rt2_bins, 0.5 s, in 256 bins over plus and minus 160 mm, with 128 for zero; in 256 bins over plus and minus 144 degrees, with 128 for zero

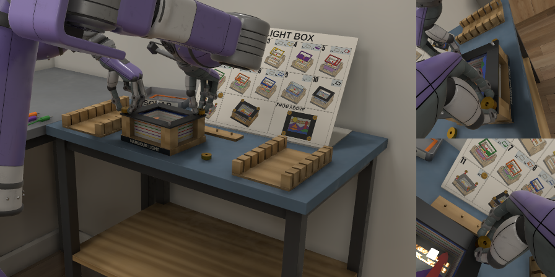R 587 6 90, -1 0 -100, 100 0 -1, 17, tips 16 31 124, 23 63 125, 7 64 125, -10 41 58. L 476 157 90, 0 1 -100, -36 93 1, 17, tips 16 -32 124, 24 -63 125, 6 -64 125, -10 -41 58. Base. Camera -526 -816 503, 77 55 -34, 59 -81 2

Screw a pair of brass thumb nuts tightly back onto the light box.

0 128 128 128 128 128 100 210 127 121 130 129 131 129 128 133 130 128 128 128 129 128 128 128 128 100 207 128 136 130 129 124 129 128 124 129 128 127 128 128 128 128
